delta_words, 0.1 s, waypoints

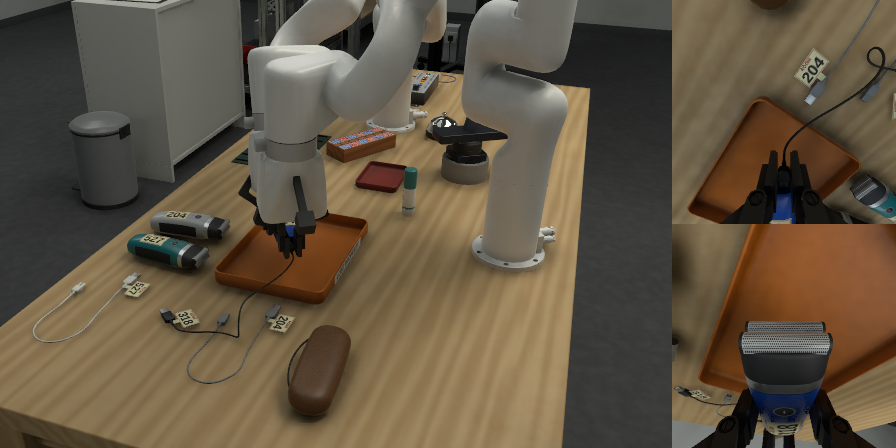R -78 554 1042, 9 94 -33, 97 0 25, 46. L -61 541 949, -1 100 3, -96 0 -27, 12. Camera 632, 1 47 88, 100 -2 0

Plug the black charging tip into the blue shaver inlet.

R right 1 up 1 near 2 tipaway 0 close 9 L away 4 tipaway 0 close 12
